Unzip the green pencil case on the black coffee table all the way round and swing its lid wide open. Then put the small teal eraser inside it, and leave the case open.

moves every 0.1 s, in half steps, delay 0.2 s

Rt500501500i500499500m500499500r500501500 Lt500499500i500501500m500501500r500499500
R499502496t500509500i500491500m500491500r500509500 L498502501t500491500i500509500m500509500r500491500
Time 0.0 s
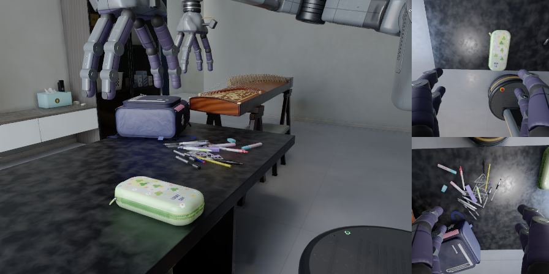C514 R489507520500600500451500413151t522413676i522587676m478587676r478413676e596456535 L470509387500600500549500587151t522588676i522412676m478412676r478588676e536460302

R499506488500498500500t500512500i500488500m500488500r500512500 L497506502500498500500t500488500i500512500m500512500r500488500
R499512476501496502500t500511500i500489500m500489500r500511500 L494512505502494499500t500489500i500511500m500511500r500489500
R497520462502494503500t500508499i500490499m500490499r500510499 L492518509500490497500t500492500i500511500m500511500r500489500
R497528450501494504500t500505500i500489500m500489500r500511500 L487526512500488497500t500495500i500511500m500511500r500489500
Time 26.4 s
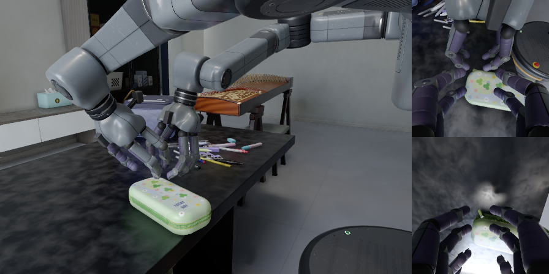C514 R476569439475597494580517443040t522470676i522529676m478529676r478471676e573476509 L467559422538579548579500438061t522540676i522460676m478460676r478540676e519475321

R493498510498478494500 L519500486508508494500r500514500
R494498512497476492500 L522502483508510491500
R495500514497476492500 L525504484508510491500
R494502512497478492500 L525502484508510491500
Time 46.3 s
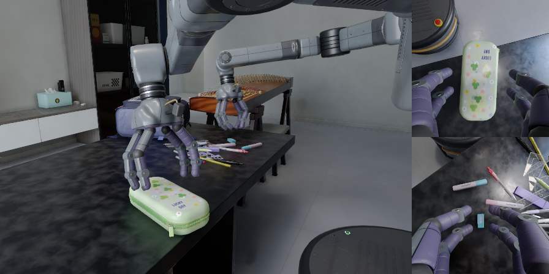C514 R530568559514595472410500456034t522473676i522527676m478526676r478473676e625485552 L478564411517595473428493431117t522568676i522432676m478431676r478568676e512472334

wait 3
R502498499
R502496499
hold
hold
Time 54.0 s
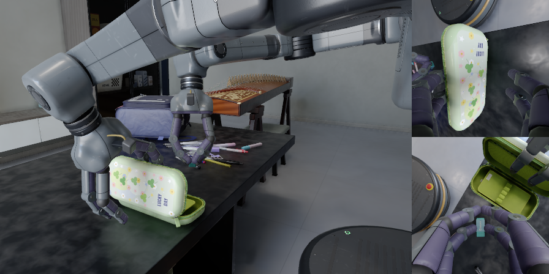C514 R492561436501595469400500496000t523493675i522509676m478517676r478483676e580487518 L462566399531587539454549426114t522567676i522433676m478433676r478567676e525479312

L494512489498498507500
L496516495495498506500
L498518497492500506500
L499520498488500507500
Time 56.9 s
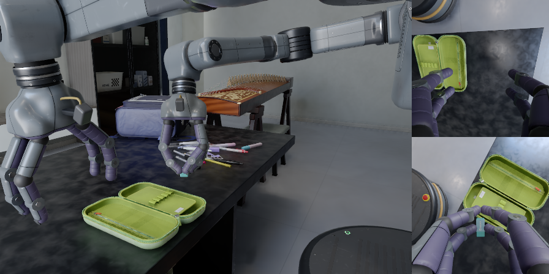C514 R487563419500595469400501502000t523493675i522509676m478517676r478483676e573489505 L444551369507599512447514416115t522567676i522433676m478433676r478567676e531475305

R491546474
R500546493
R501534502
R501520502i500497499
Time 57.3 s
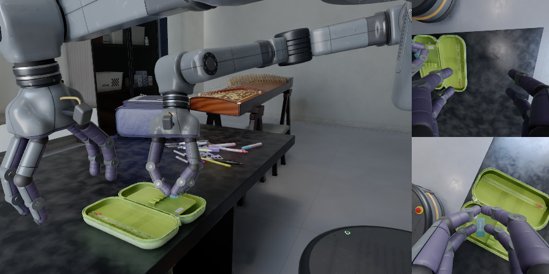C514 R483570406498595469400500506000t523493675i522509676m478517676r478483676e569491493 L444551369507599512447514416115t522567676i522433676m478433676r478567676e531475305

R498508501
Rt500502499
R501502502
hold
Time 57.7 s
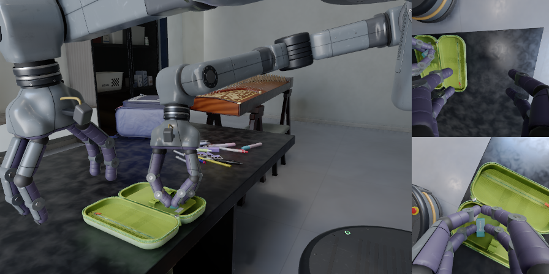C514 R483575406498595469400500506000t523493675i522509676m478517676r478483676e569494492 L444551369507599512447514416115t522567676i522433676m478433676r478567676e531475305

Ri500498499
Rt500496500i500503499m500498499r500502499
Rt500486500i500512500m500504500r500496500
Rt500481500i500517500m500508500r500492500
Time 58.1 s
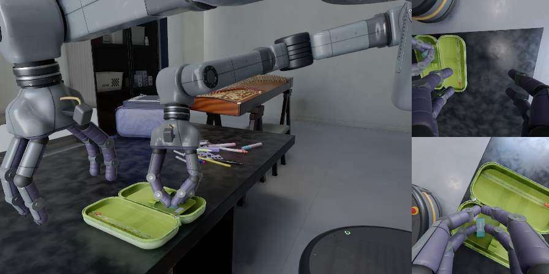C514 R483575406498595469400499506000t523493675i522510676m478517676r478483676e569494492 L444551369507599512447514416115t522567676i522433676m478433676r478567676e531475305

Rt500484500i500515501m500508500r500492500
Ri500508501m500508501r500492501
Rt500498501m500506501r500494501
Rm500505501r500495501
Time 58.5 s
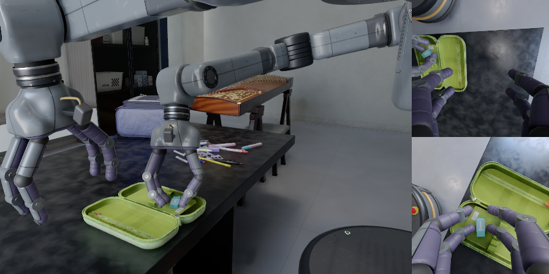C514 R483576406498595469400499506032t522474675i522525676m478523675r478477675e569494492 L444551369507599512447514416115t522567676i522433676m478433676r478567676e531475305

hold
Rt500501500i500499500
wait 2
R500498500
R500490500r500498501
R500476500t500496500i500504500m500504500r500495501
R500458500t500491500i500509500m500508500r500492500
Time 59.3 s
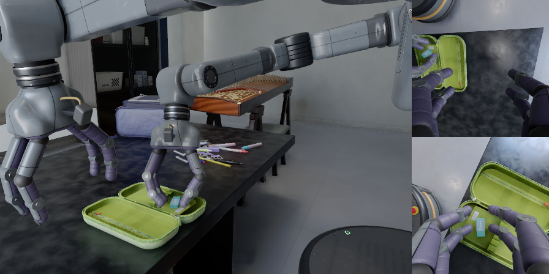C514 R483575406498595469400500506032t522474676i522526676m478527676r478473676e569494493 L444551369507599512447514416115t522567676i522433676m478433676r478567676e531475305

R503444500m500507500r500493500
R512436509m500504500e501468524
R523432518e508466541
R538434531e519472558
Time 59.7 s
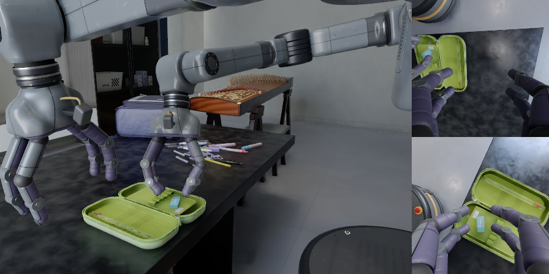C514 R483567407497595469400499506046t522467676i522532676m478534676r478466676e569491495 L444551369508599512447514416115t522567676i522433676m478433676r478567676e531475305

R552440543e527476570
R552446543e530476567
R549454538500500497500e525476554
R535468526
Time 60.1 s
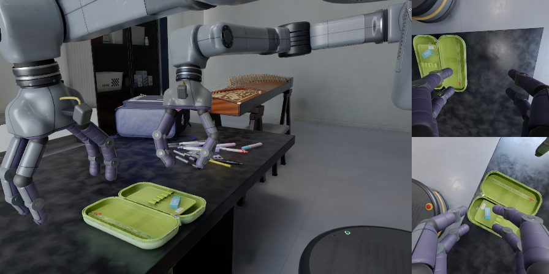C514 R491552413497595469400499507050t522465676i522535676m478535676r478465676e573484507 L444551369508599512447514416115t522567676i522433676m478433676r478567676e531475305

R520480517
R510490507
hold
hold
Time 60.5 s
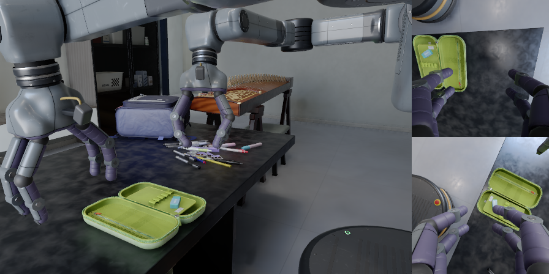C514 R499545419497595469400499507050t522465676i522535676m478535676r478465676e578480517 L444551369508599512447514416115t522567676i522433676m478433676r478567676e531475305

hold
hold
hold
hold
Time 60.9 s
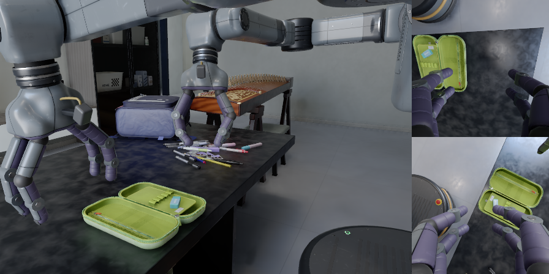C514 R500544420498595469400500507050t522465676i522535676m478535676r478465676e578480517 L444552369508599512447514416115t522567676i522433676m478433676r478567676e531475305

hold
hold
hold
hold
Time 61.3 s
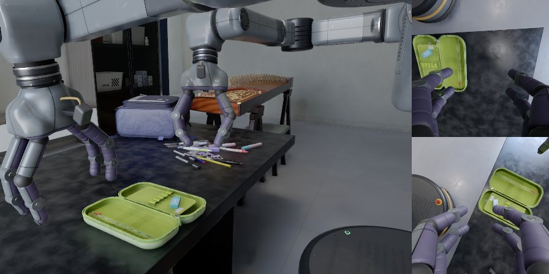C514 R500545420498595469400500507050t522465676i522535676m478535676r478465676e578480517 L444552369508599512447514416115t522567676i522433676m478433676r478567676e531475305

hold
hold
hold
hold
